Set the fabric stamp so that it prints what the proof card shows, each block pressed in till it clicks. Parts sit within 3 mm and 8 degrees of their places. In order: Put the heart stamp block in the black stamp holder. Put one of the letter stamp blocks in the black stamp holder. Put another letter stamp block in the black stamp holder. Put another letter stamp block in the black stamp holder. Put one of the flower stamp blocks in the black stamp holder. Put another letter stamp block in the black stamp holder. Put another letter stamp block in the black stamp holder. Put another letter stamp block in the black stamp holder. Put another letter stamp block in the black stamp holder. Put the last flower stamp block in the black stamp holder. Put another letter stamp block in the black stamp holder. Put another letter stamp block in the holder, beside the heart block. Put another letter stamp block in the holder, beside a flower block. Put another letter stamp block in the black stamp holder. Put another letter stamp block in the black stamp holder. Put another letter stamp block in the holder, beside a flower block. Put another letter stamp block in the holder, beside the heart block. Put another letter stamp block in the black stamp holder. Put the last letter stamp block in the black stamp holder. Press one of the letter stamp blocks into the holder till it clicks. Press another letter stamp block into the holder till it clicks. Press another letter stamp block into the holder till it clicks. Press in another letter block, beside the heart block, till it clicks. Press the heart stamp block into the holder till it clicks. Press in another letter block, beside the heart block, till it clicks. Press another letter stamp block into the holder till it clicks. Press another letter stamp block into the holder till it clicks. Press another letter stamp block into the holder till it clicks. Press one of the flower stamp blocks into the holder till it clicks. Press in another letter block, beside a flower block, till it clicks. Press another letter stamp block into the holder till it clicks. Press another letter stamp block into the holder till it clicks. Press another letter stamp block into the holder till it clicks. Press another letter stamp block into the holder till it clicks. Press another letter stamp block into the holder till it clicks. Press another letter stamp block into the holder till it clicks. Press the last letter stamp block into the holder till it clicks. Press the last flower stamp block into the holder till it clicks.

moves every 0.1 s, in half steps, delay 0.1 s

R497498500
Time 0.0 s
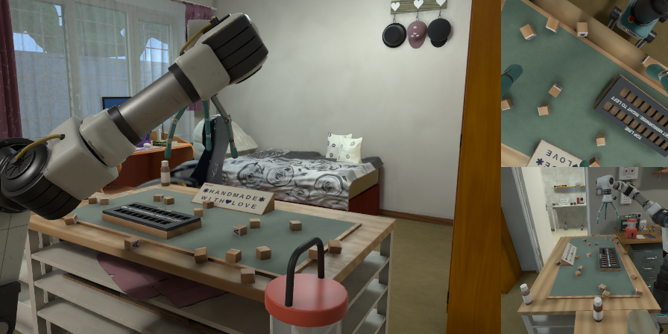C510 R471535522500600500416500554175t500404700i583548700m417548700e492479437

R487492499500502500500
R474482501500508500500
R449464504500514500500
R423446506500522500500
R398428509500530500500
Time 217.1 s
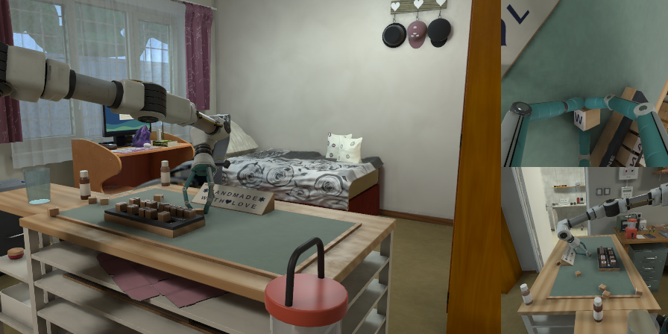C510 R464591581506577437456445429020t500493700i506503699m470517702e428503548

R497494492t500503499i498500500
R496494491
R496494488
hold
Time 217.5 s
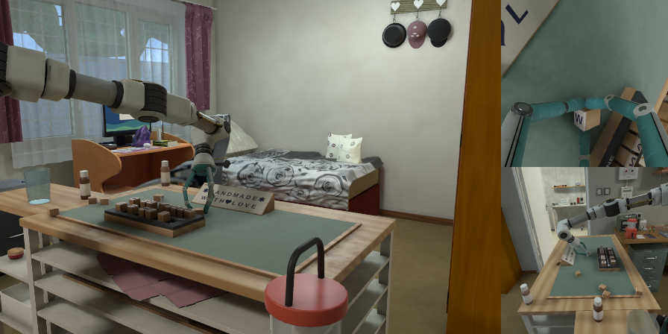C510 R464591581506577437456445429019t500494700i506504700m469518702e428503547

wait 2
R495496496
hold
R495494496
R497482495
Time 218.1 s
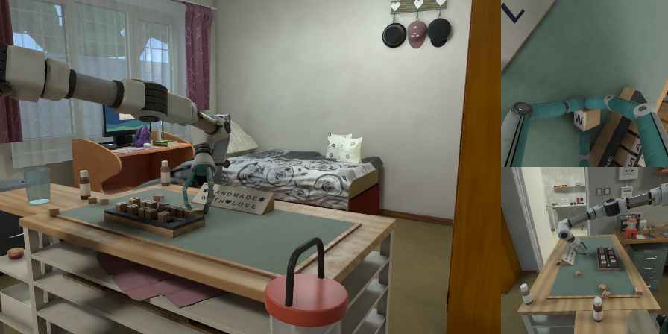C510 R464591581506577437456445429019t500494700i506504700m469518702e429502547

R497468495503498500500
R496450488510494507500
R495438479520490518500
R490430463531484529500
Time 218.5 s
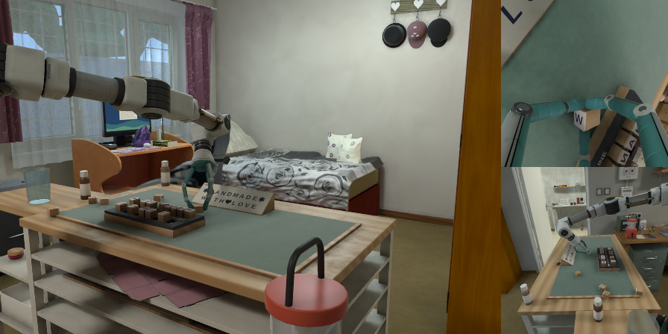C510 R464587580506579439458446427019t500494700i506504700m469518702e431500544

R486430449540478538500
R480436438547474542500
R478446432552470542500
R477456430556470541500
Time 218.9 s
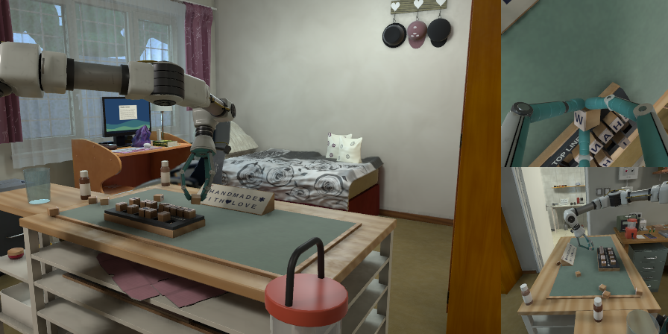C510 R462578575496590457478457413019t500494700i506504700m469518702e444490524

R476464431558468540500e532432332
R476470431558468537500
R476478431559466534500
R476484429562468532500
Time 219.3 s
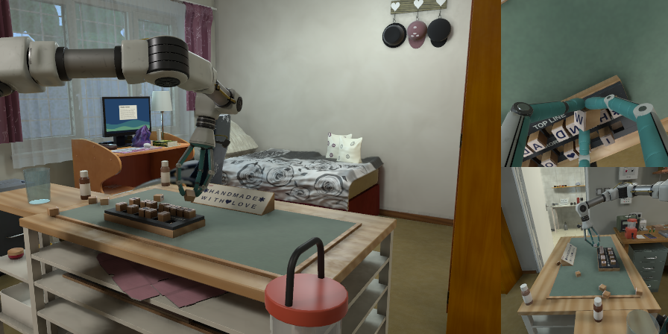C510 R458573566482597483501483401019t500494700i506504700m469518702e451479497

R478488427563468529500
R478490427565468525500e477508344
R476492426565468522500
R474498423566468519500
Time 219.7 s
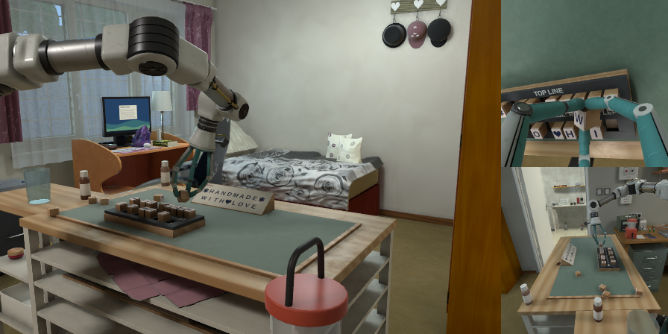C510 R454571557468594510518517403019t500494700i506504700m469518702e450473471

R472502419567470518500
R470508421562472515500
R469514426554478510500
R475520444541484505500
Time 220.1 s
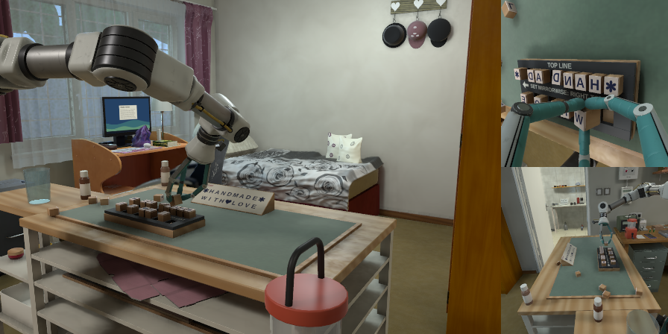C510 R450571546456582535529550419019t500494700i506504700m469518702e443481447

R482526464527490503500
R487520482514494502500
hold
hold
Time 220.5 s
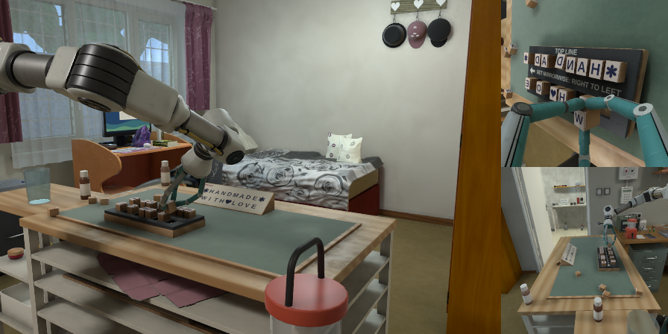C510 R447574541452575545533563429019t500494700i506504700m469518702e436491436

hold
R498498501
hold
R498500501
R498508504
R499518506499498498500
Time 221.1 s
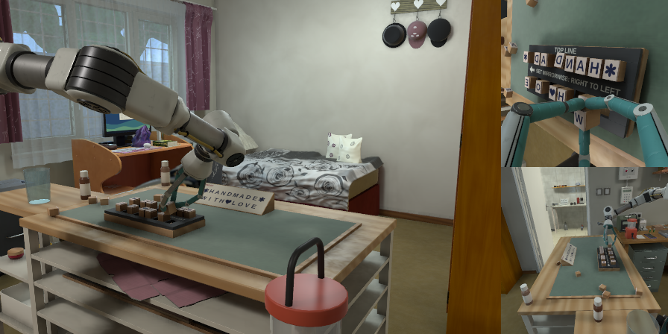C510 R447575540451575545532563429019t500494700i506504700m469518702e436491435

R500524507
R499528506
R498524504
R497516502
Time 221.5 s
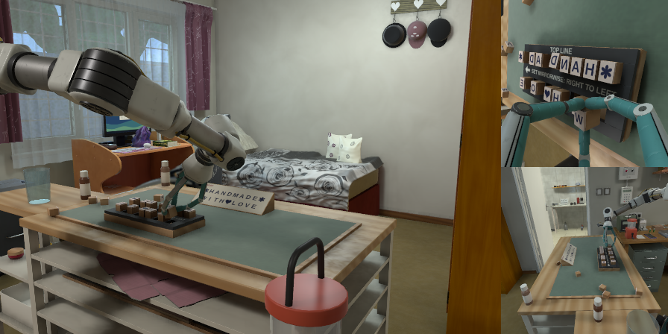C510 R447578541451575544533563430019t500494700i506504700m469518702e437493437

R494510502
R492506503
R491504501
R492502499
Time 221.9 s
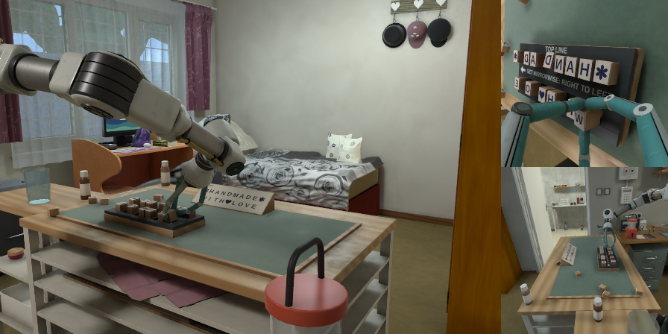C510 R447581541451575544533563430019t500494700i506504700m469518702e437494437

R497504500500500510500e507526517
R504510499497500524500
R511516502500500537500
R513520501500500544500
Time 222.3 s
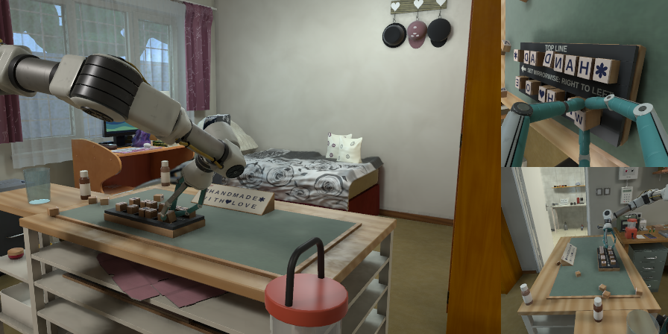C510 R447581541448574544531564429019t500494700i506504700m470518702e437496438

R511516502500500534500t500499500i499500500
Ri499499500
R498502501500500507500
R496498501t500501499i498499499
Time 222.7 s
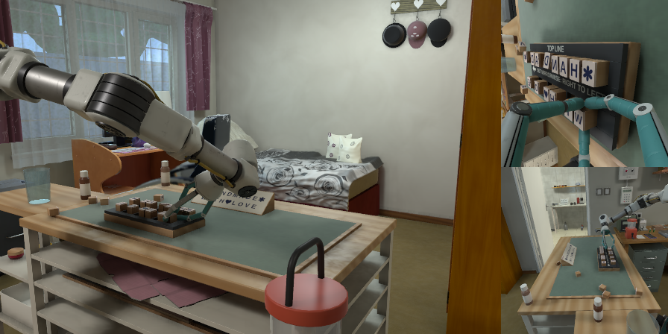C510 R448584541435562543518568429020t500493700i506503700m469517702e440502446

Rt500502499i498500499
Rt500503499i498501499
hold
hold
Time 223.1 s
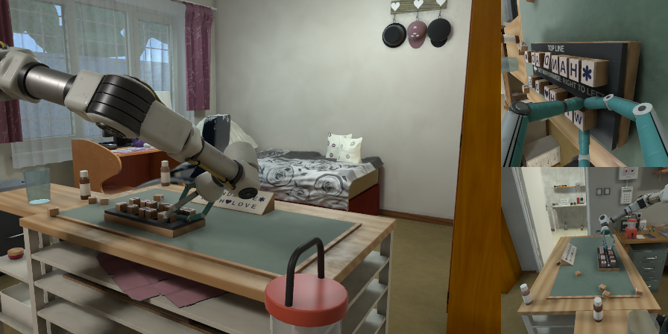C510 R448584541434561544517569429019t500493699i506503699m469517702e440503446

R497498502
R497498507
hold
hold
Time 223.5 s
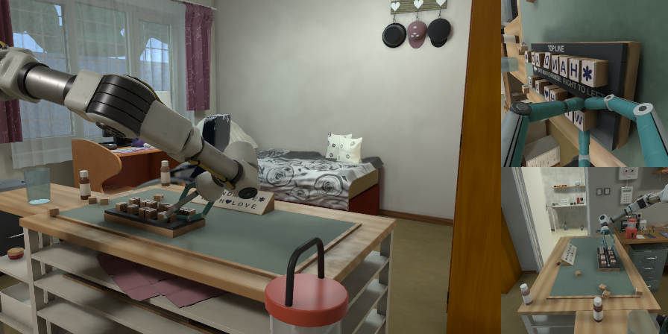C510 R448584541434562544517569429019t500494699i506503699m469517702e440503446

hold
hold
Rt500499501i501499501m495503501
Ri501498501
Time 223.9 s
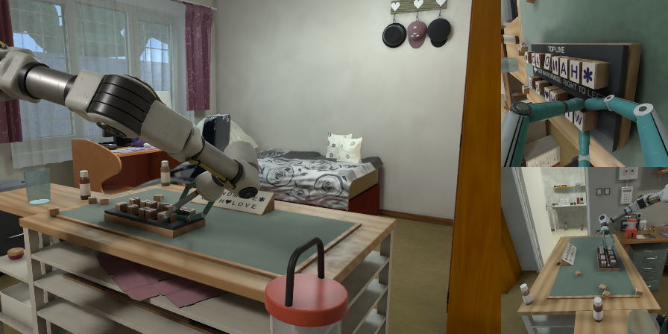C510 R448584542434562544517568429019t500494699i505504699m469518702e440503447

Ri501497500m495503500
Ri500498500
Ri499500499m498501499
Ri499501500m498501499
Rm498501499
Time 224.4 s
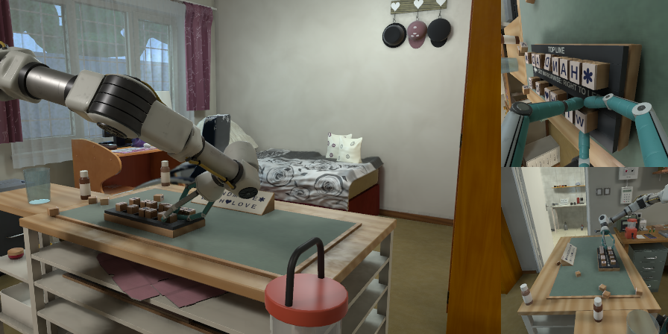C510 R448584542434562544517569429025t500493700i506503700m463521702e440503447

Rt500501499m498501499
Rm499501499
Ri499500499
hold
Rm501500499
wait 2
R498484504
R497468507
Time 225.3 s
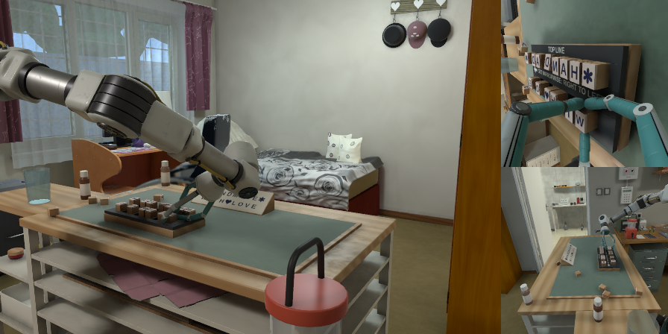C510 R448584542434562544517569429025t500493699i505503699m462522699e440503447

R490446514495502503500
R475436527486508508500
R448442552469518515500
R420458577449528522500
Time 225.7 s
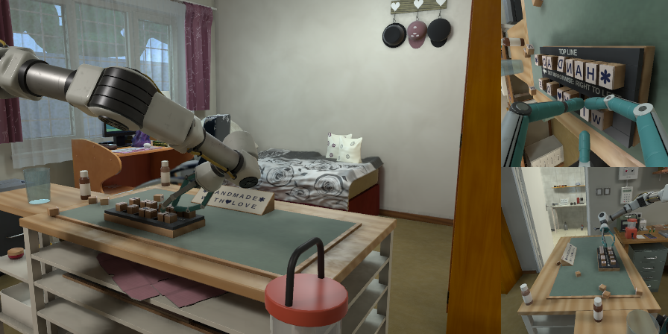C510 R447576544434562543514566426025t500493699i505503699m462522699e441499446

R398476598429540528500e540446580
R387486610414550535500
R383492615402560535500
R382496614391566534500
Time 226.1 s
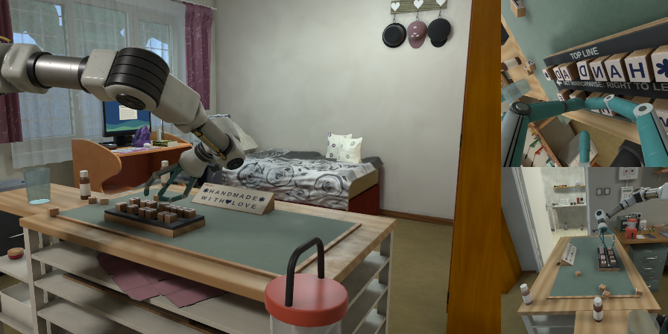C510 R432572558432566533489535407025t500493699i505503699m462522699e446490455

R382500614383572532500e534462665
R381504615378576529500e524482675
R381506615376578522500e512504678
R381508612374578516500
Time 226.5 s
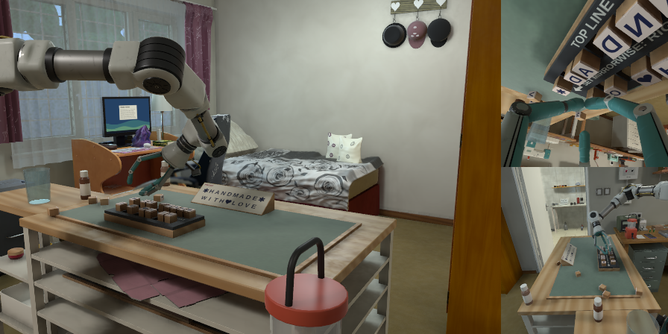C510 R414573574430570516454473416025t500493699i505503699m462522699e451483478

R381510612377576510500
R383512611380574505500
R384516610391568499500
R388520605400562495500
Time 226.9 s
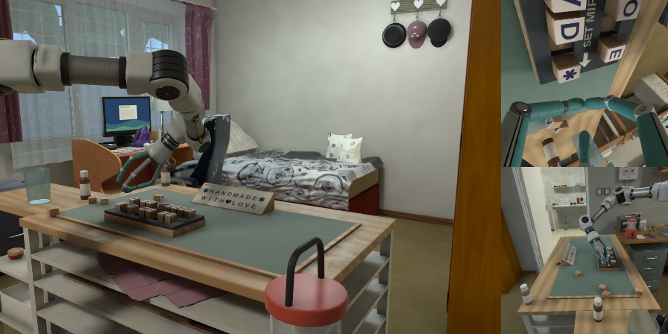C510 R396575590429571497433431473025t500493699i505503699m462522699e450486506

R395522595417552493500
R408524581434542493500
R429524563454528494500
R450520543469518495500e457520570
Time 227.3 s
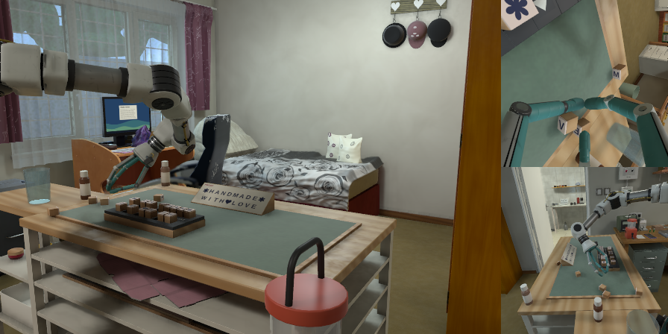C510 R381579605429569484430433523025t500493699i505503699m462522699e441493530

R470514524e471510545
hold
hold
R498498497500502500500
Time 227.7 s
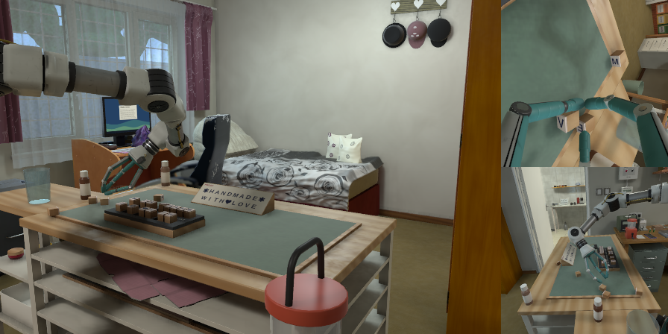C510 R376581609429568481430437533025t500493699i505503699m462522699e436495539

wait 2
R497504507
R496512515502498499500
R495524521502496499500
R492532520
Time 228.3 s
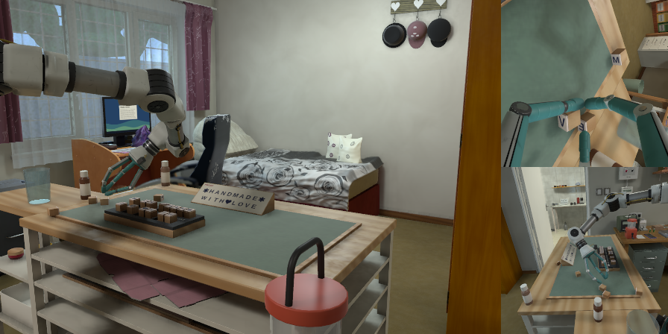C510 R376582610429568482430437534025t500493699i505503699m462522699e435495541

R495536513500496500500
R496534508
R497530502
R496524501
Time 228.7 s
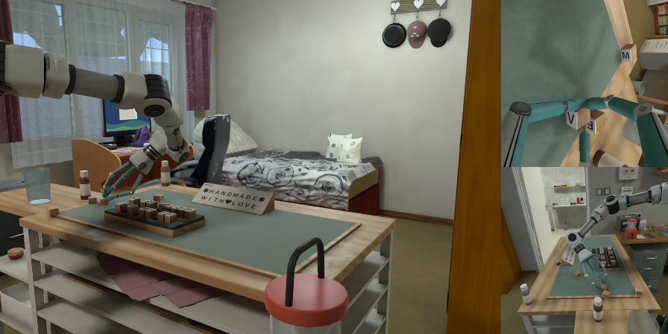C510 R375588613430568480430437532025t500493699i505503699m462522699e431499545

R497514500
hold
hold
hold
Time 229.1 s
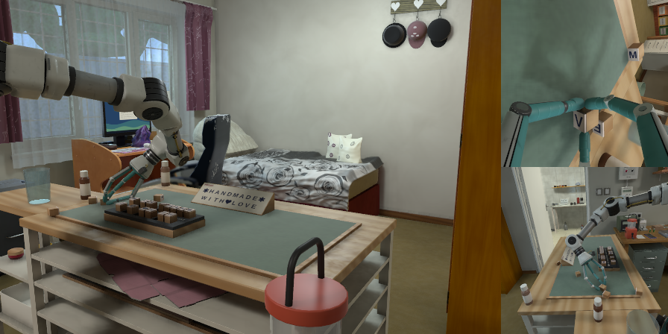C510 R375591613429568480430437532025t500493699i505503699m462522699e430501546

hold
hold
hold
R498496494
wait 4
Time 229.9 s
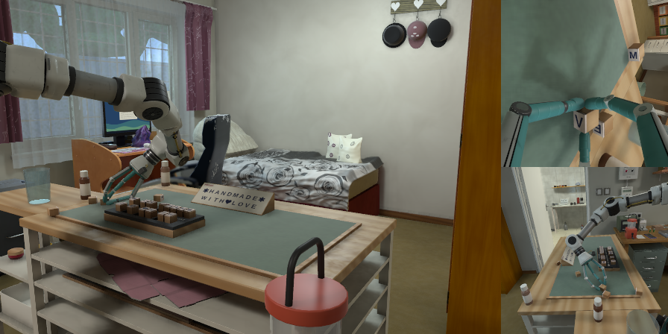C510 R375591613430568480430437532025t500493699i505503699m462522699e430500546

Rm503498500
Rm502499501
Rm502499501
Rm502499501
Rm502499501
Rm502499501
Rm502499501
Rm503498500
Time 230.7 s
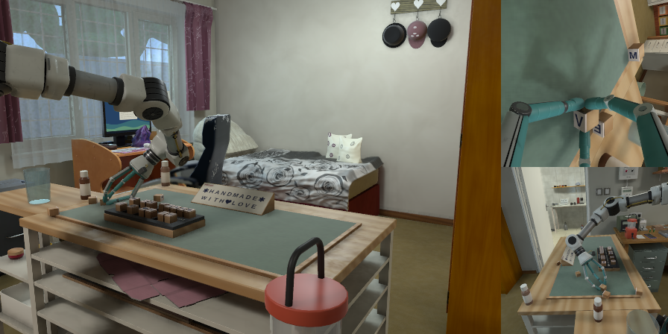C510 R375591613430568480430437532022t500493699i505503699m466520701e430500546

Rm503498500
Rm503498500
Rm503498500
hold
Rm502498500
hold
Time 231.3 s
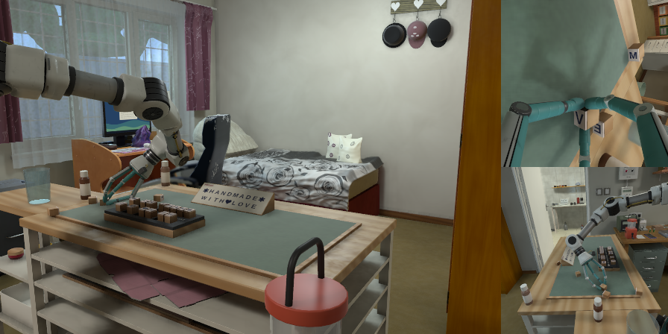C510 R375591613430568480430437532020t500493699i506503699m469518702e430500546

R499494496i500500501m502498501
R499482496t500502501i499499501
R499466496504498499500
R503448488517490500500i498499499
R510434476534478500500t500501499i499500499
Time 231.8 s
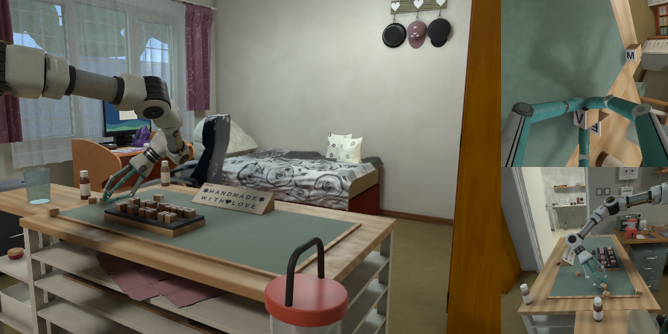C510 R375589613430568481429436531020t500494701i506503701m469518703e431500545

R523430456558462498500
R535430438578446496500
R544440424596432493500
R548448416605422489500
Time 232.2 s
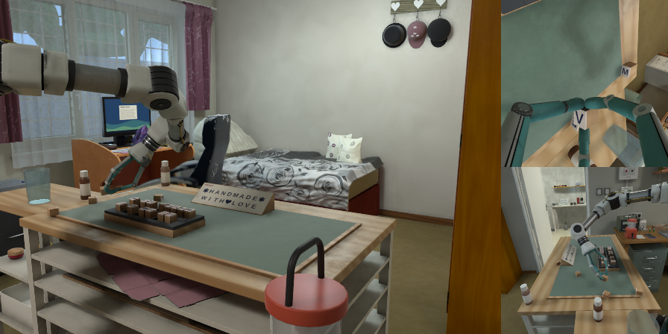C510 R379579607434574489426433496020t500494700i506504700m469518703e439493535

R549458413609414484500
R549466413609410476500
R549474413605406472500
R547478415603404465500
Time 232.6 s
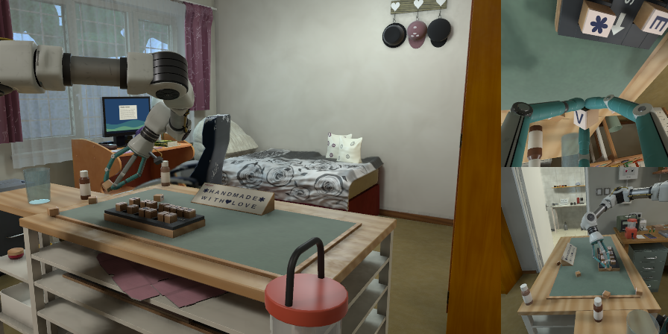C510 R388574596442581506439461432020t500494700i506504700m469518703e449486511

R549482413600402461500
R549486411596404456500
R552490408591406452500
R553494406583412451500e480522328
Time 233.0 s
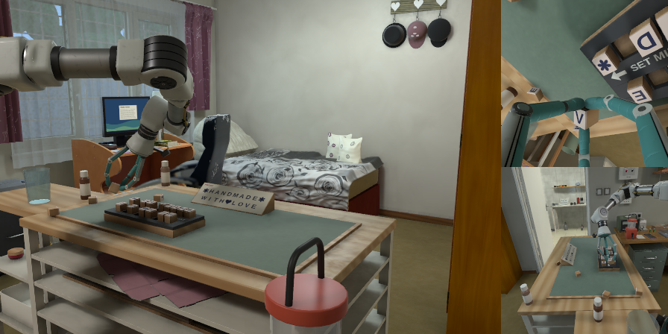C510 R397572584451584524481516403020t500494700i506504700m469518703e452480488

R550498412571424454500
R545504421555438460500
R532512442538458470500
R521518460523474481500
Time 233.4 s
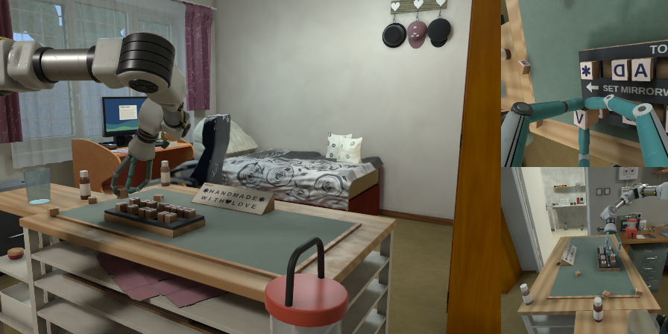C510 R406572572459583538526550417020t500494700i506504700m469518703e448482463

R509516479510486490500
hold
hold
hold
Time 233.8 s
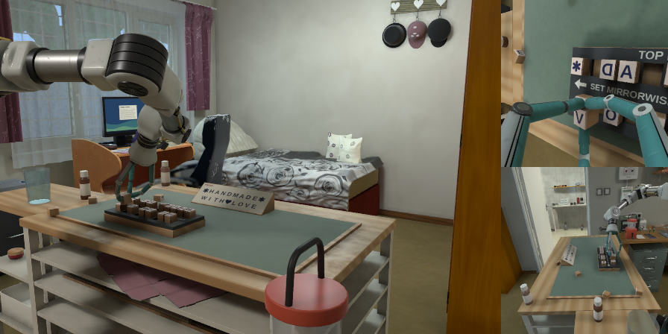C510 R408574568461583540536554424020t500494700i506504700m469518703e446484455

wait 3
R498498504
hold
R498498504502500499500
hold
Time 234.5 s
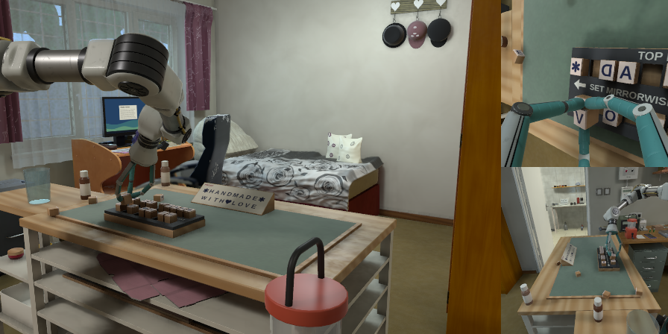C510 R409574568461583540536554424020t500494700i506504700m469518703e446484455

hold
hold
R496506501497496500500e507496517
R496516501496492498500
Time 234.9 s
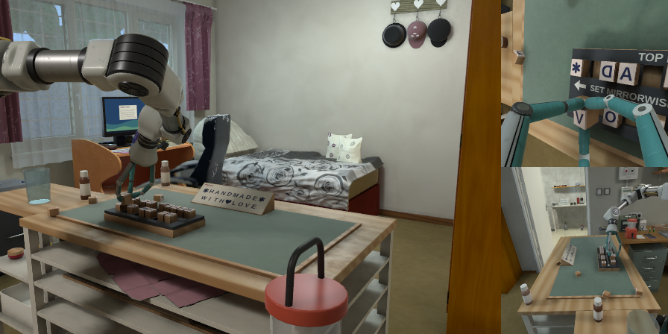C510 R409574569461583541536554424020t500494700i506504700m469518703e446484455

R496524501
R498528501
R498522501
R496516501
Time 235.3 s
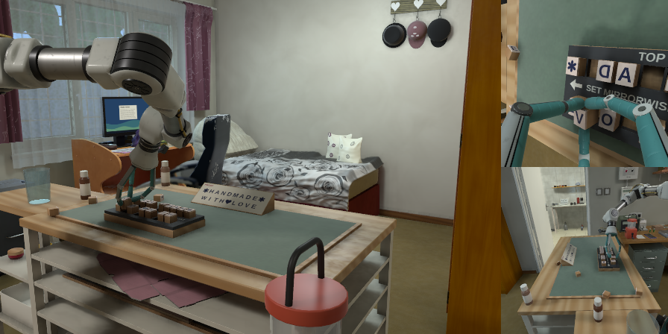C510 R408578569460584538539553425020t500494700i506504700m469518703e447483459

R494510502
R491506501
R492502499
R492502496500500503500
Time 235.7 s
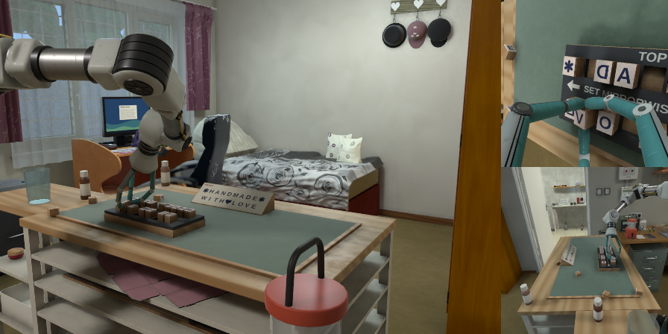C510 R408580569460584538539553425020t500494700i506504700m469518703e448484460

R498506497499500513500
R506512498499500526500
R513518498498500538500t500500499
R516520498500500542500t500501499
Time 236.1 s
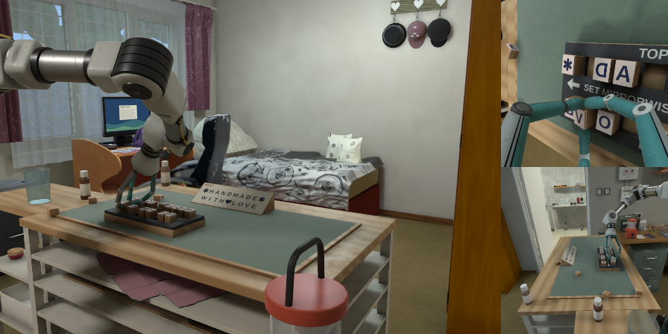C510 R408581569454581537535555424020t500493700i506503700m469517703e448485459

R512514499502500533500i499501499
Rt500503499i498502499
R498502501501500509500
Rt500503500i498502500
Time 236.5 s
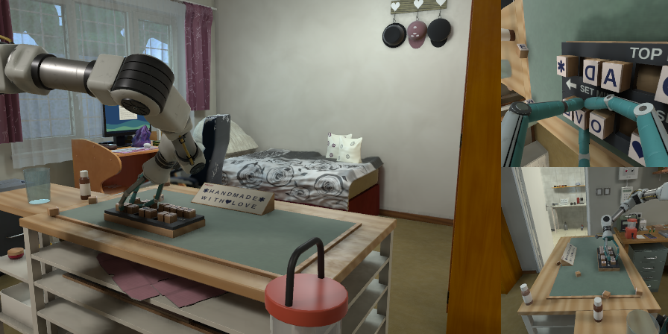C510 R409583568441572537525560424020t500494699i506504699m469517703e447493459

hold
hold
hold
hold
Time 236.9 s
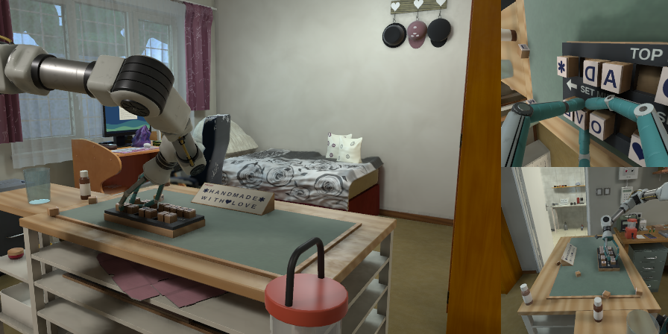C510 R409583569441571537525561424019t500494700i506504699m469518703e447494459

R496488498498498494500
R494480499499498488500
R493470500497496482500
R491466501499496481500e503472500
R491466501498496480500e503474505
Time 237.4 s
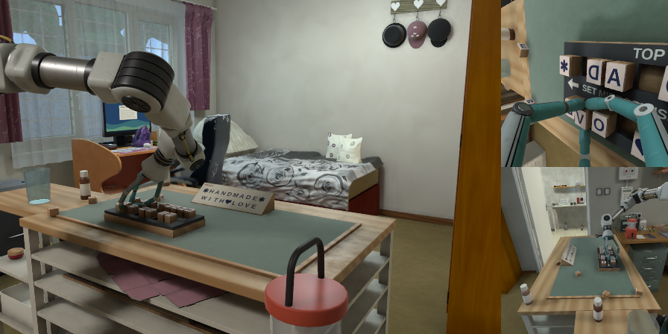C510 R409581568444574536528559424020t500495700i506505699m469518703e447491459

R493466500498496480500
R493468500496496481500
R493470500497496482500
R493478500
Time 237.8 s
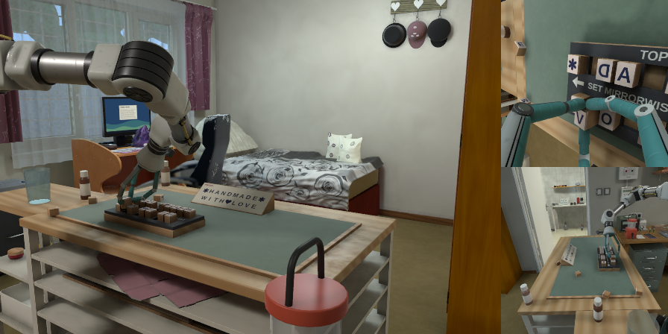C510 R409577568451580534536555424020t500495700i505505699m468518703e448486460

R494486499500498493500
hold
hold
R497498500
